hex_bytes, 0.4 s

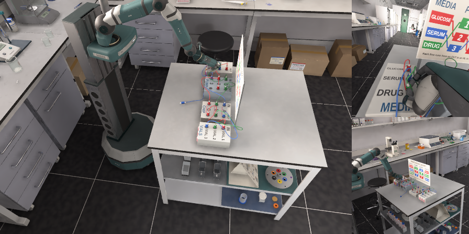R 210 1086 1370, 29 86 42, 84 -1 -55, 2, tips 17 34 106, 18 57 109, 6 45 63. Base. Camera 1173, -4 76 65, 100 5 0

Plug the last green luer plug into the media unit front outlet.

7FD7F780C79292C8B6FF780884D7C780C7B97C6800800800800800800
